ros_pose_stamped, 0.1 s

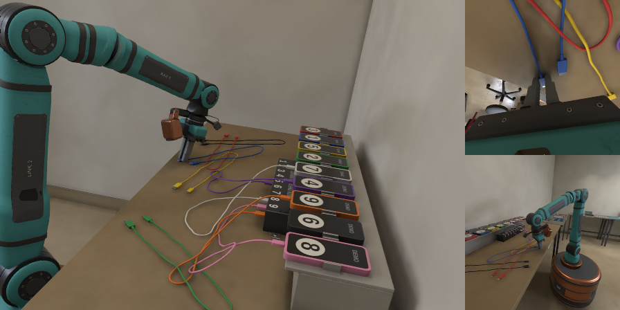R 436 374 15, -22 -14 -96, 54 -84 0, 12. Camera 495 -807 513, 8 92 -37, 99 -5 10
pose: {position: {x: 0.4364, y: 0.3744, z: 0.0153}, orientation: {x: 0.951, y: 0.280, z: -0.128, w: 0.036}}
gripper: {position: 0.0119}

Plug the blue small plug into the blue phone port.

pose: {position: {x: 0.4361, y: 0.3740, z: 0.0152}, orientation: {x: 0.951, y: 0.280, z: -0.128, w: 0.035}}
gripper: {position: 0.0004}
